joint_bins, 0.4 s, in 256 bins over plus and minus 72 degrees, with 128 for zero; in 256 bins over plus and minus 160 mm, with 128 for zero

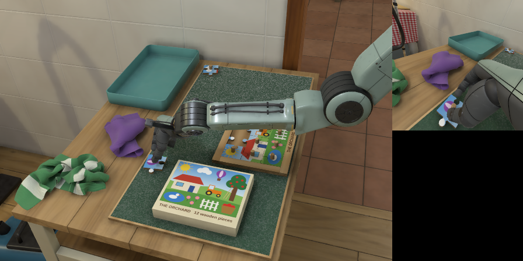R joints -47 28 58 -37 -60 98, 631 447 877, 22 37 -90, 86 -52 0, 16, tips 19 31 149, 20 81 150, 8 52 90, -13 48 79. Torso joints 760. Camera -191 860 1674, 64 -44 -62, -60 -80 -6

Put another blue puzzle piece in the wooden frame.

128 129 124 127 130 131 17 128 133 128 129 124 128 128 128 128 128 128 128 128
